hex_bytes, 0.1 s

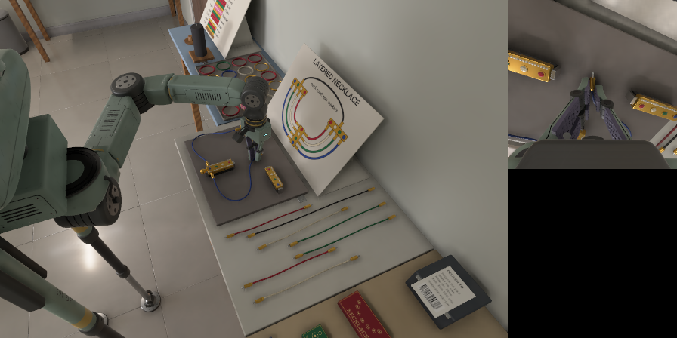R -6 759 701, 0 100 0, 67 0 -74, 7. Base. Camera 1593, -1 77 64, 100 2 0

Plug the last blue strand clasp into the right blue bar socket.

75E87675C7FE7FF881FFE800800800
